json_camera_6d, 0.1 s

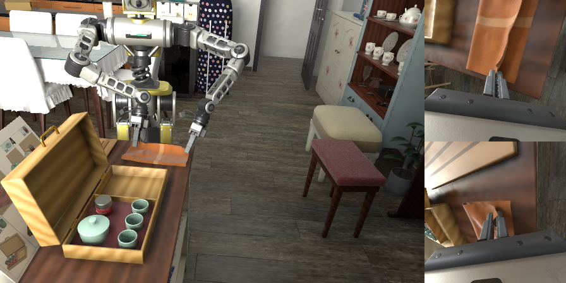R -337 12 1388, -15 99 1, 1 -1 100, 7. L -107 38 1370, -40 92 1, 2 0 100, 4. Base. Camera 726, 6 -87 -48
{"right": {"position": [-0.337, 0.012, 1.388], "rotation": [-0.988, -0.151, 0.007, 0.008, -0.005, 1.000], "gripper": 0.007}, "left": {"position": [-0.107, 0.038, 1.370], "rotation": [-0.917, -0.400, 0.014, 0.015, -0.001, 1.000], "gripper": 0.004}, "base": [0.000, 0.000, 0.000]}

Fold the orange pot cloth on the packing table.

{"right": {"position": [-0.337, 0.011, 1.389], "rotation": [-0.988, -0.153, 0.006, 0.007, -0.007, 1.000], "gripper": 0.016}, "left": {"position": [-0.106, 0.038, 1.371], "rotation": [-0.918, -0.397, 0.007, 0.008, -0.002, 1.000], "gripper": 0.016}, "base": [0.000, 0.000, 0.000]}
